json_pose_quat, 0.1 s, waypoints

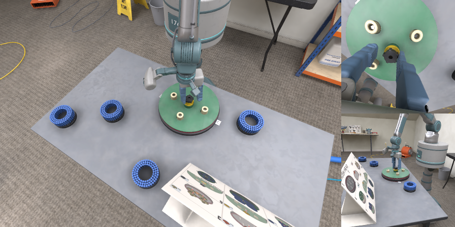R 493 228 84, 0 0 -100, 65 -76 0, 49. Base. Camera 871 437 694, -41 -31 -86, -54 84 -5
{"arm": {"position": [0.493, 0.228, 0.084], "rotation": [0.002, 0.939, 0.345, 0.001], "gripper": 0.049}, "base": [0.000, 0.000, 0.000]}

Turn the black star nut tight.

{"arm": {"position": [0.494, 0.229, 0.084], "rotation": [0.001, 0.928, 0.373, 0.002]}}
